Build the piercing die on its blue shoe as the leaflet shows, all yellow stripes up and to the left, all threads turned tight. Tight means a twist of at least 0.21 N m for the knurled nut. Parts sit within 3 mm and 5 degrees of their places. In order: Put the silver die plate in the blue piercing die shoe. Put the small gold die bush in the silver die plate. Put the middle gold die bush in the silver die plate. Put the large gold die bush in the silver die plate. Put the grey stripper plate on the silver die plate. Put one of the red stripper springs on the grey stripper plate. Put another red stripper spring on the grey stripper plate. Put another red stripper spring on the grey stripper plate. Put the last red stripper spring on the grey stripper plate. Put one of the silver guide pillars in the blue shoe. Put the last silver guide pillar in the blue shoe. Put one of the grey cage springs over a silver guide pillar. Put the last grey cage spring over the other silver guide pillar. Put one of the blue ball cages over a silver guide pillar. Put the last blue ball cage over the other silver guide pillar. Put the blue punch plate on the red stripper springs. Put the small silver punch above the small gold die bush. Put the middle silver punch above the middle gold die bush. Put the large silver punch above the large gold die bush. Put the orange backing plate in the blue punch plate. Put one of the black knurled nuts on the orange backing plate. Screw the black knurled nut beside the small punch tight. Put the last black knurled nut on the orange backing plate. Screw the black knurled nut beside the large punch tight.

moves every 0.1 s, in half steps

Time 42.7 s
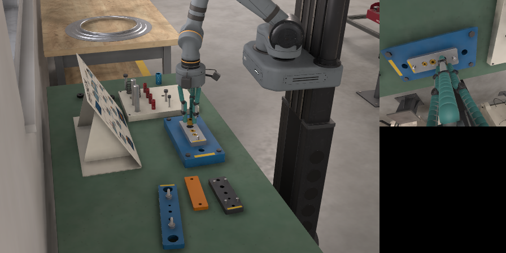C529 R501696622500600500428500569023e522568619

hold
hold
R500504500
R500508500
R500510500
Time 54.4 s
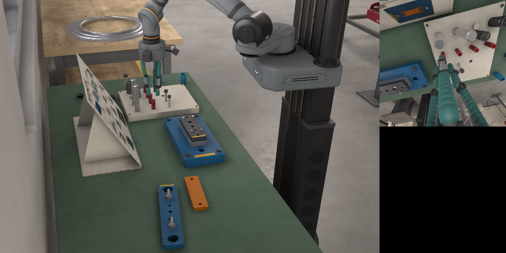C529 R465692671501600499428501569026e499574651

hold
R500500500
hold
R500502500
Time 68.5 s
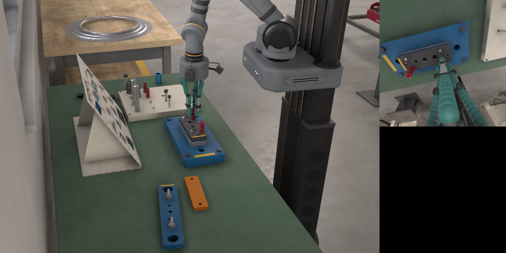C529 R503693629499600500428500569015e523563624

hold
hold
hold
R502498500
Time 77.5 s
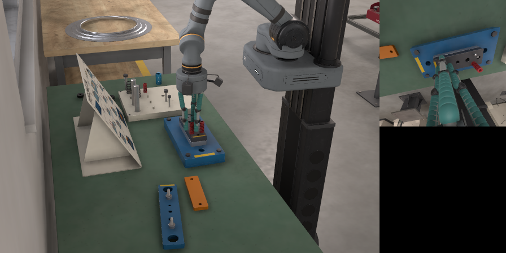C529 R501693602500600499428501569025e526566606

R500482500
R500466500
R500448504
R495438514
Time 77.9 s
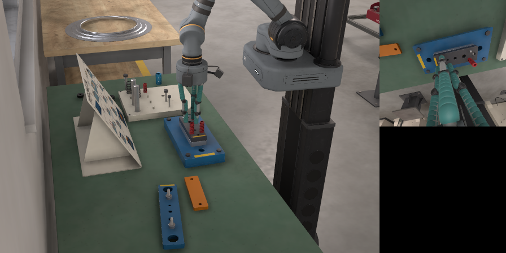C529 R501684603500600499428500569025e531561607

R479450545
R465472576
R453490595
R451500599
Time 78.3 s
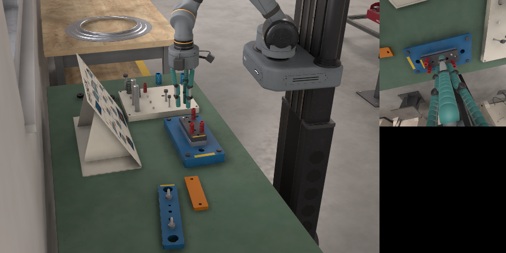C529 R495678617500600499428501569025e529556615

R455504601
R455504601e462514556
R453504601e466516558
R453502601e464518558
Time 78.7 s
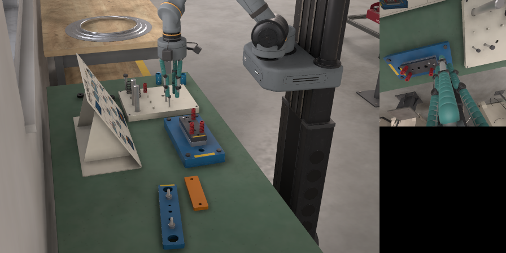C529 R484679642501600499428501569025e520560628

R453504601
R453504599
R453504599
R455504601
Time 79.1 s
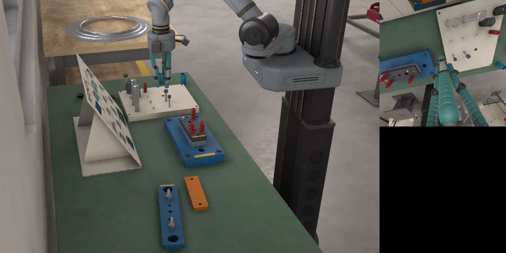C529 R474679664501600499428501569025e511564642

R455504601
R453504601
R453504599
R453504599
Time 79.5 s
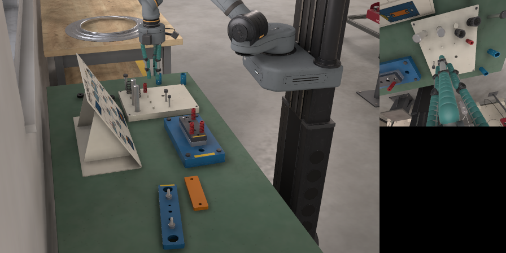C529 R464680686501600499428501569025e501570657

R453506601
R455510599
R460530587e468550564
R467550572e472558554
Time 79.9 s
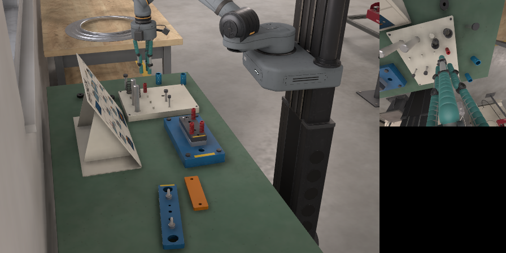C529 R455685707502600499428502569025e493579673

R479552541502500504500
R491542515
R498522502
R500506500
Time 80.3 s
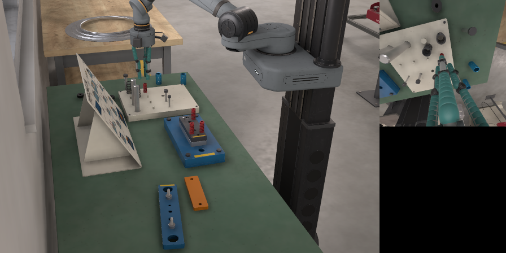C529 R453692711500600500428500569025e490587678

hold
hold
R500512498
R500524498
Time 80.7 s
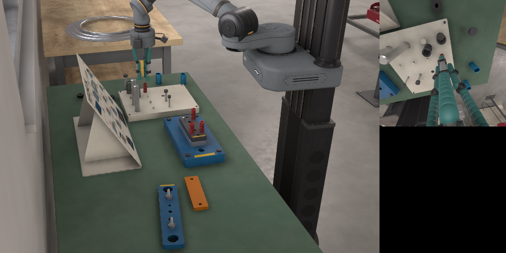C529 R453694710500600500428500569025e490587678

R500536500
R500544500
R500540500
R500528500500500500487
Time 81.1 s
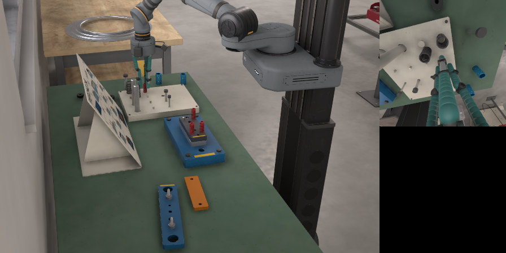C529 R453702710500600500428500569025e488592680

R500516500
hold
R500502500
R500500500500500500494
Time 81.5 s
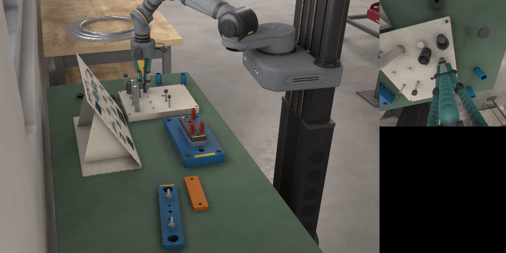C529 R453704710500600500428500569015e488594680

hold
hold
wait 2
R500490500
R500474500
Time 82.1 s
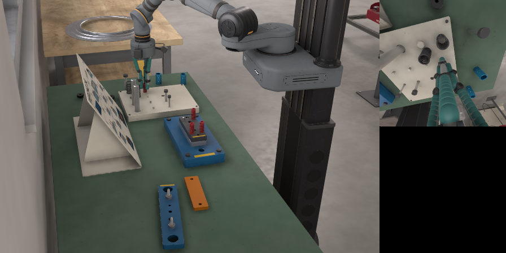C529 R453703710500600500428500569015e488593680

R500450498
R503430492
R516426471
R528436446
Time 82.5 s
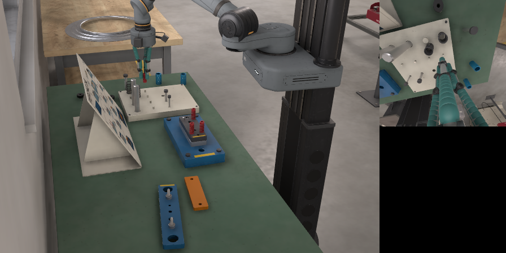C529 R454690708499600500428500569015e491583676

R539458423e539450434
R546482407e539462428
R549496401e537470428
R549498403
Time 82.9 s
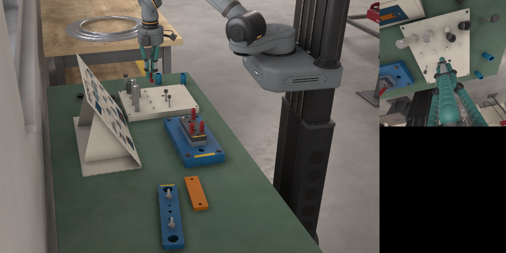C529 R463684689499600500428499569015e500574661

R551500403
R551500403
R549498403
R549500403
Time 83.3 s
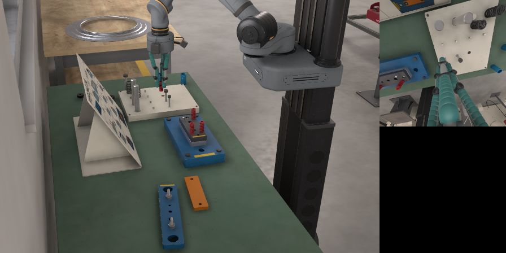C529 R474684668499600500428500569015e509567646

R551500403
R551498403
R549498403
R549500403
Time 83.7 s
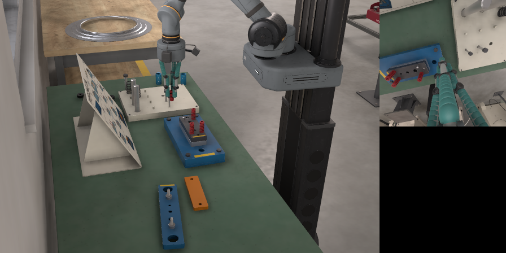C529 R485684646499600500428500569015e517562633

R549504405
R544508413e538496448
R532514438e525504464
R520518465e505508482
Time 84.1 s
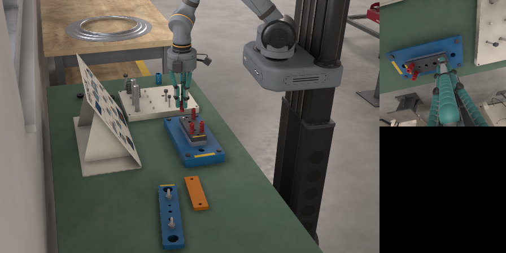C529 R494685628499600500428500569015e524561622

R507512486e498506494
R500504496e494502500
R500500500500500500500e500498500
hold
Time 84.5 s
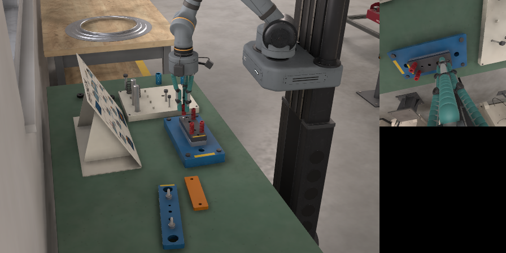C529 R495687626500600499428500569015e523562621

hold
R498500500
R498504500
R498508500
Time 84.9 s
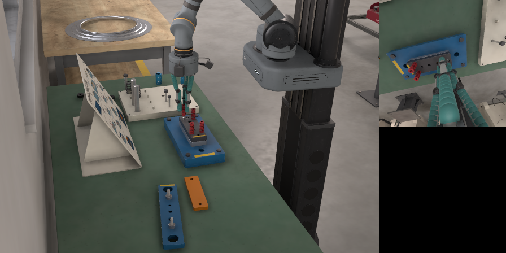C529 R495688626500600500428500569015e523562621

R500510500
R500510500
R500510500
R500508500
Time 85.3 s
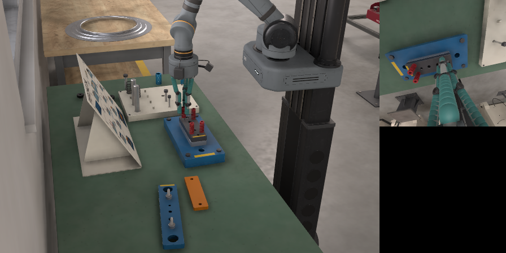C529 R495690626500600500428500569015e522564621

R500508500
R500510500
R500510500
R500508500
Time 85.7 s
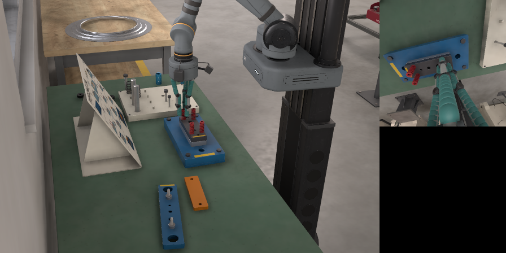C529 R495692626500600500428500569015e520565622

R500504500
hold
hold
R500500500500500500510
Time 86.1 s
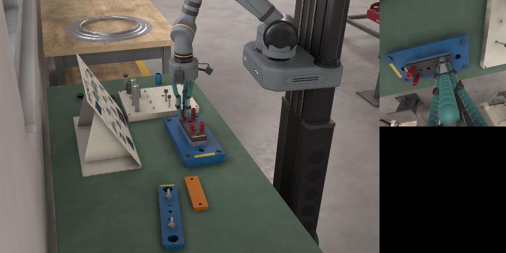C529 R495692626500600500428500569015e520566622

hold
hold
hold
R500492500
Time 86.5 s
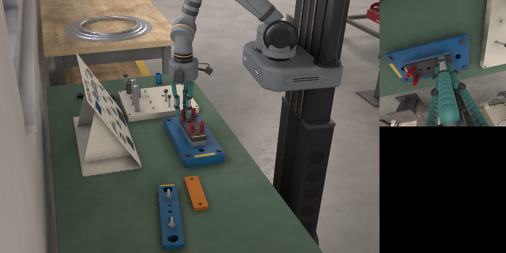C529 R495692626500600500428500569025e520566622

R500478500
R498454504
R491428509
R474424522
